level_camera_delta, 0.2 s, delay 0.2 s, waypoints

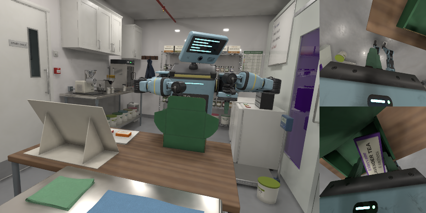R 114 285 1128, 0 100 0, -83 0 56, 56. L 427 223 1198, 1 100 1, -98 1 22, 0. Base. Camera 1280, 1 17 99, 100 -4 0

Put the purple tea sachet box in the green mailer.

R590505470499467500494 L499500501499500500501 B500500500
